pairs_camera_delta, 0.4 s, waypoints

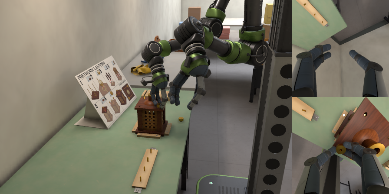R 61 31 1252, 2 91 41, -45 -35 82, 17, tips 0 -18 145, 12 16 146, -12 17 146. L 113 16 842, -31 95 -1, 62 20 -76, 46, tips 0 32 146, 12 -31 146, -12 -31 147. Base. Camera 1441, -3 -93 -38

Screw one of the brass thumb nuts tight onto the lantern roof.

R: position x=-2 y=-1 z=+0 rotation rx=+0.4 ry=+53.7 rz=+23.0 grip=-15 thumb thumb_x=+0 thumb_y=+5 thumb_z=-1 index index_x=+0 index_y=-3 index_z=-1 middle middle_x=+0 middle_y=-2 middle_z=-1 | L: position x=+0 y=+0 z=+0 rotation rx=-0.1 ry=+0.0 rz=+0.0 grip=+1 thumb thumb_x=+0 thumb_y=+0 thumb_z=+0 index index_x=+0 index_y=+1 index_z=+0 middle middle_x=+0 middle_y=+0 middle_z=+0 | base forward=+0 left=+0 turn_left=+0.0
